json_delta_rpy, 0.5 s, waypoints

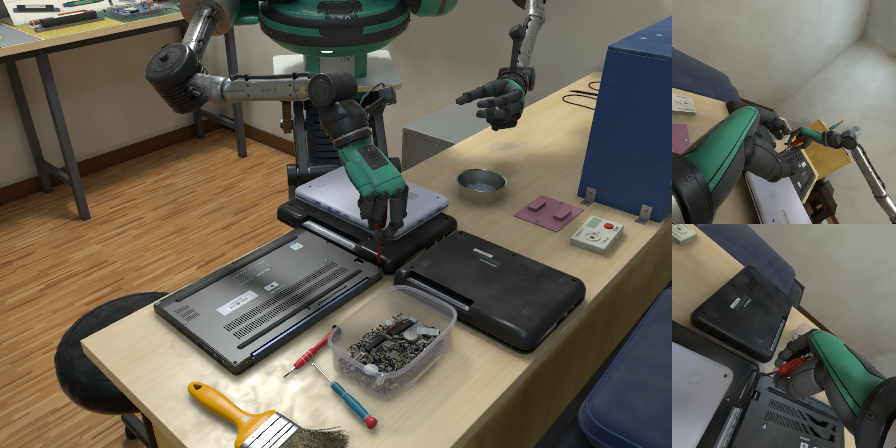R 580 5 97, -2 -6 -100, 81 58 -6, 9, tips 16 33 124, 24 58 125, 6 58 125, -10 43 56, -22 42 51. L 363 211 207, 36 -93 -2, -93 -36 -3, 42, tips 15 -18 124, 23 -75 126, 6 -75 125, -10 -40 66, -21 -39 60. Base. Camera 1373 -137 584, -85 8 -51, 11 99 -2

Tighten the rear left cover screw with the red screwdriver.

{"right": {"position": {"x": -0.4, "y": -0.5, "z": -2.5}, "rotation": {"roll": -0.1, "pitch": 0.4, "yaw": -13.6}, "grip": 0.01, "thumb": {"thumb_x": 0.6, "thumb_y": 15.0, "thumb_z": -5.0}, "index": {"index_x": -1.1, "index_y": -4.7, "index_z": -1.4}, "middle": {"middle_x": -0.1, "middle_y": -7.8, "middle_z": -3.3}, "ring": {"ring_x": -0.1, "ring_y": 0.1, "ring_z": -0.1}, "little": {"little_x": 0.4, "little_y": 0.1, "little_z": -0.1}}, "left": {"position": {"x": 0.3, "y": 0.2, "z": 0.0}, "thumb": {"thumb_x": 0.0, "thumb_y": -0.1, "thumb_z": 0.0}, "index": {"index_x": 0.0, "index_y": -0.1, "index_z": 0.0}, "middle": {"middle_x": 0.0, "middle_y": -0.1, "middle_z": 0.0}, "ring": {"ring_x": 0.0, "ring_y": -0.1, "ring_z": -0.5}, "little": {"little_x": 0.3, "little_y": 0.0, "little_z": 0.0}}}
